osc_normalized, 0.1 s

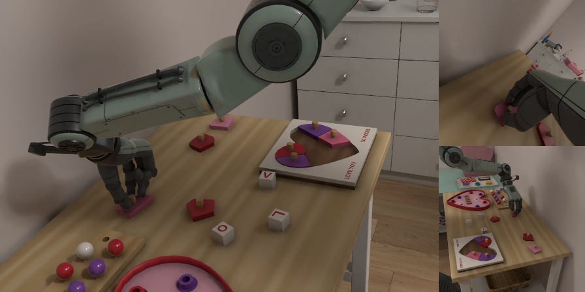R 653 186 33, 0 0 -100, 41 -91 0, 24, tips 20 34 148, 31 76 150, 8 78 150, -14 48 79. Base. Camera -21 588 561, 61 -61 -51, -75 -65 -13

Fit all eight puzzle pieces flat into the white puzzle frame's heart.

[-0.001, -0.001, -0.004, 0.000, 0.000, 0.000, 0.71, 0.000, 0.007, -0.003, 0.000, -0.011, 0.000, 0.000, -0.012, 0.000, 0.000, 0.000, 0.000, 0.000, 0.000, 0.000]
